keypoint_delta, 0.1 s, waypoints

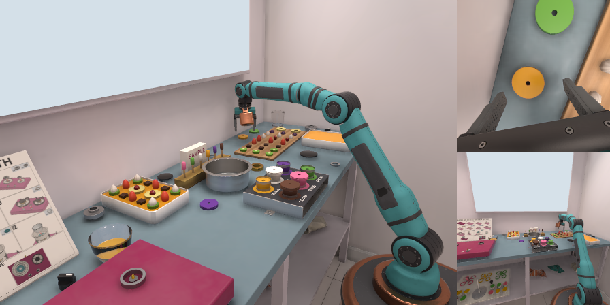R 79 471 1712, 0 99 15, 100 0 -2, 90. Base. Camera 524, -1 33 94, 100 2 0

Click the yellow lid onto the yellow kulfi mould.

R499505505500501501500501498 B500500500
